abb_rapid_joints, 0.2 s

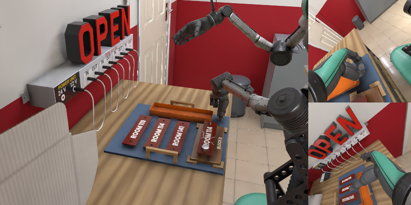R joints 19 23 1 110 48 -69 71, 557 -177 318, 29 87 -39, 86 -42 -31, 96, tips 15 -12 123, 21 106 124, 4 106 125, -13 107 122, -28 104 102. L joints 38 31 -68 96 67 -54 -40, 359 -23 35, 1 0 -100, 0 100 0, 17, tips 16 -31 124, 24 -64 126, 6 -63 125, -10 -43 56, -22 -42 50. Torso joints 365. Base. Camera 360 1083 633, 23 -86 -45, -96 -26 2
T_ROB_R: MoveAbsJ [19.0,23.0,0.9,110.3,47.7,-69.4,71.4], vmax, fine, tool0;
T_ROB_R: g_MoveTo 96.0;
T_ROB_R: Set_thumb [14.9,-12.0,123.1];
T_ROB_R: Set_index [21.1,105.6,124.2];
T_ROB_R: Set_middle [3.9,106.3,125.3];
T_ROB_R: Set_ring [-12.5,106.7,121.6];
T_ROB_R: Set_little [-28.1,104.4,102.2];
T_ROB_L: MoveAbsJ [37.7,30.5,-68.1,95.9,66.9,-54.4,-40.2], vmax, fine, tool0;
T_ROB_L: g_MoveTo 17.4;
T_ROB_L: Set_thumb [16.1,-31.0,123.8];
T_ROB_L: Set_index [24.2,-64.0,125.5];
T_ROB_L: Set_middle [6.1,-62.9,125.2];
T_ROB_L: Set_ring [-10.1,-43.4,55.5];
T_ROB_L: Set_little [-22.0,-42.0,50.4];
Set_torso [364.7];
Set_base [0.0,0.0,0.0];

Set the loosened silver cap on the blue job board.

T_ROB_R: MoveAbsJ [19.0,23.0,1.0,110.2,47.8,-69.4,71.3], vmax, fine, tool0;
T_ROB_L: MoveAbsJ [37.2,30.0,-68.4,94.3,66.9,-53.5,-41.2], vmax, fine, tool0;
T_ROB_L: g_MoveTo 2.8;
T_ROB_L: Set_thumb [16.0,-38.0,121.8];
T_ROB_L: Set_index [22.2,-57.0,123.5];
T_ROB_L: Set_middle [6.1,-60.9,124.2];
T_ROB_L: Set_ring [-10.4,-42.8,55.8];
T_ROB_L: Set_little [-21.3,-41.1,51.2];
Set_base [0.2,0.0,0.0];
